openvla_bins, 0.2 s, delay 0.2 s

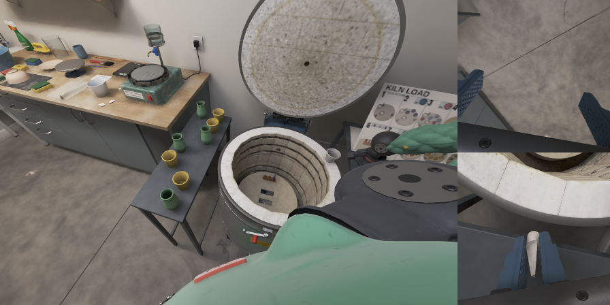R 563 102 791, 0 64 77, -16 -76 64, 15. L -869 104 191, 0 64 77, -87 38 -32, 110. Base. Head -30 50. Camera 1267, 0 -64 -77

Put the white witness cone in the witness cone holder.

96 113 140 128 130 131 26 128 128 128 128 128 128 255 128 128 128 128 128
